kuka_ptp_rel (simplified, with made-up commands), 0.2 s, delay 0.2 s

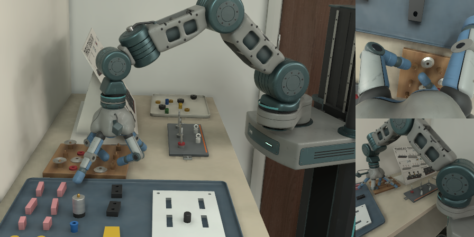R joints -45 44 41 80 -2 58 54, 641 132 16, 1 1 -100, 61 -79 -1, 29, tips 0 -23 127, 125 0 138, 0 24 128, -125 0 138. Torso joints 549. Base. Camera 872 1170 504, -34 -89 -32, -94 34 4

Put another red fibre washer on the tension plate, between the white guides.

PTP_REL {A1 0.00, A2 -0.01, A3 0.37, A4 0.13, A5 0.02, A6 -0.51, A7 -0.01}
GRIP(28.6)
